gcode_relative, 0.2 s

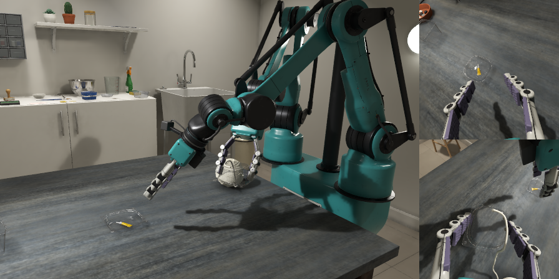R 418 32 125, 49 26 -83, 46 -89 0, 82. L 628 -18 105, 39 -43 -81, -75 -66 0, 70. Camera 935 721 446, -51 -82 -26, -85 52 2

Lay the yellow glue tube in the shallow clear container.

T1 G91 G1 X0.0 Y0.0 Z0.0 A0.0 B0.0 C0.0 S78.8
T2 G91 G1 X-8.6 Y2.2 Z5.4 A0.0 B0.0 C0.0 S69.6
